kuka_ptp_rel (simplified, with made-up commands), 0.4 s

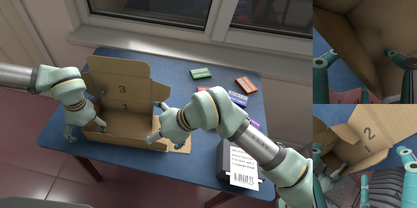R joints 71 59 -66 117 -111 87 13, 459 -200 94, 14 47 -87, -94 -21 -26, 122, tips 0 -97 138, 71 40 146, -24 14 146. L joints 101 14 -116 95 -105 82 -40, 491 47 21, 0 5 -100, -6 -100 -5, 91, tips 0 56 148, 45 -26 147, -45 -26 146. Torso joints 201. Base. Camera 194 -214 620, 58 4 -81, 10 -99 2

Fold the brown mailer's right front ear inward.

R: PTP_REL {A1 -0.01, A2 0.12, A3 0.06, A4 0.31, A5 -0.05, A6 -0.03, A7 0.20}
L: PTP_REL {A1 0.09, A2 0.07, A3 0.01, A4 0.33, A5 -0.09, A6 -0.04, A7 0.28}
L: GRIP(93.9)
L: SET_thumb({thumb_x 0.0, thumb_y -1.7, thumb_z -0.8})
